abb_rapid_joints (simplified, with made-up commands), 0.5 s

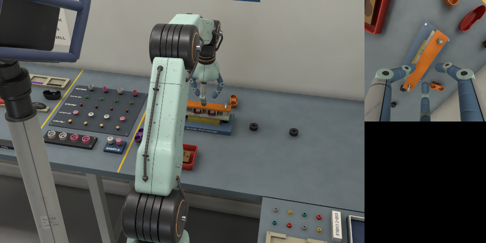R joints 21 30 78 5 60 -4, 527 -202 113, 3 0 -100, 95 -32 3, 46, tips 0 -31 147, 28 16 146, -26 15 147. Torso joints 192. Base. Camera -628 -8 1002, 76 -7 -65, -12 -99 -2
MoveAbsJ [20.9,30.3,78.5,4.7,59.7,-4.0], v10, fine, tool0;
g_MoveTo 46.4;
Set_thumb [0.0,-31.1,146.6];
Set_index [27.7,16.2,146.1];
Set_middle [-26.4,15.2,146.6];
Set_torso [191.6];
Set_base [0.0,0.0,0.0];

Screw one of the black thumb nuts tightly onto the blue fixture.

MoveAbsJ [30.8,30.4,74.3,6.7,65.8,-48.7], v200, fine, tool0;
g_MoveTo 33.8;
Set_thumb [0.0,-27.1,146.1];
Set_index [23.5,13.8,145.5];
Set_middle [-21.8,12.8,145.6];
Set_base [0.1,0.0,0.0];
